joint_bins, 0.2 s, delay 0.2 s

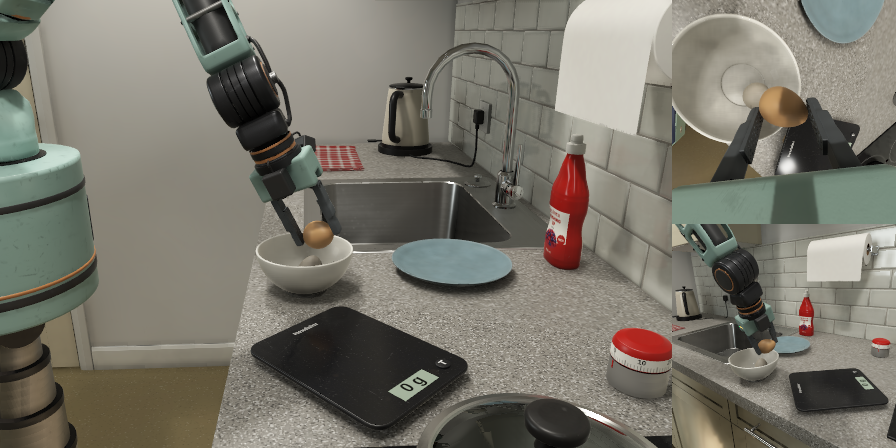R joints 63 45 -13 105 -111 -24 18, 266 -573 101, 34 -25 -91, 40 -83 38, 50. Torso joints 292. Camera -301 -1117 387, 70 63 -32, 67 -74 0

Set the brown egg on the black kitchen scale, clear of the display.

136 150 113 91 122 94 186 152 128
